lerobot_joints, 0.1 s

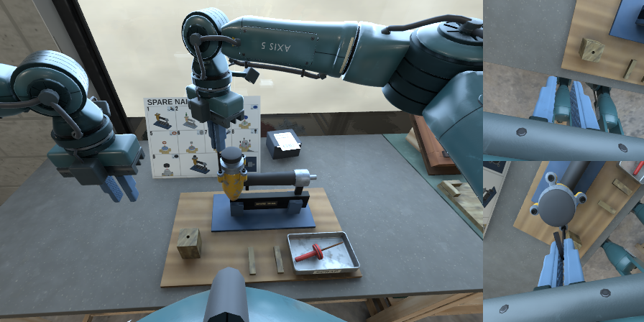R joints 104 7 -93 76 -76 92 -65, 473 28 316, -1 0 -100, -71 -70 1, 4. L joints 117 54 -107 124 -75 85 -114, 365 201 288, 1 -1 -100, -1 -100 1, 19. Torso joints 458. Base. Head -3 42. Camera 112 -4 592, 74 -4 -67, -5 -100 0
{"right_j1.pos": 104.1, "right_j2.pos": 6.7, "right_j3.pos": -92.9, "right_j4.pos": 76.0, "right_j5.pos": -75.6, "right_j6.pos": 92.5, "right_j7.pos": -65.2, "right_grip.pos": 4, "left_j1.pos": 116.5, "left_j2.pos": 54.5, "left_j3.pos": -107.4, "left_j4.pos": 124.3, "left_j5.pos": -75.4, "left_j6.pos": 84.8, "left_j7.pos": -113.6, "left_grip.pos": 18, "t1.pos": 457.6, "forward.pos": 0.0, "left.pos": 0.0, "turn_left.pos": 0.0, "pan.pos": -3.0, "tilt.pos": 42.3}

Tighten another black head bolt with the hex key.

{"right_j1.pos": 102.6, "right_j2.pos": 6.6, "right_j3.pos": -90.8, "right_j4.pos": 75.7, "right_j5.pos": -77.4, "right_j6.pos": 93.8, "right_j7.pos": -92.0, "right_grip.pos": 0, "left_j1.pos": 116.5, "left_j2.pos": 54.5, "left_j3.pos": -107.4, "left_j4.pos": 124.3, "left_j5.pos": -75.4, "left_j6.pos": 84.8, "left_j7.pos": -113.7, "left_grip.pos": 18, "t1.pos": 457.7, "forward.pos": -0.2, "left.pos": 0.1, "turn_left.pos": 0.0, "pan.pos": -3.0, "tilt.pos": 42.3}
